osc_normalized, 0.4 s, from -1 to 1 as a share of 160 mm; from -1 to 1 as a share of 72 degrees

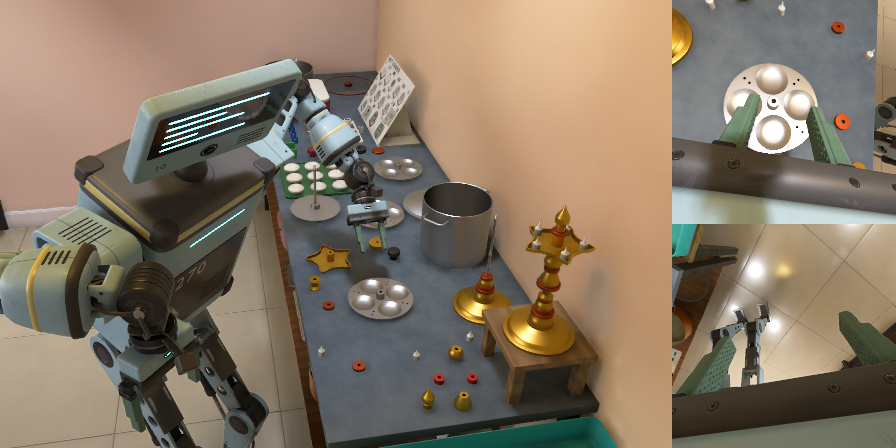R 373 -374 383, 0 0 -100, 0 -100 0, 110. L 273 464 147, 53 -50 -69, -70 -72 -1, 51. Base. Camera 988 -841 1169, -45 71 -54, 84 54 0

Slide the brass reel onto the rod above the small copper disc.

[0.000, 0.000, 0.000, 0.000, 0.000, 0.000, -1.00, -0.489, -0.239, -0.234, -0.001, 0.003, -0.063, 0.07, 0.000, 0.000, 0.000]
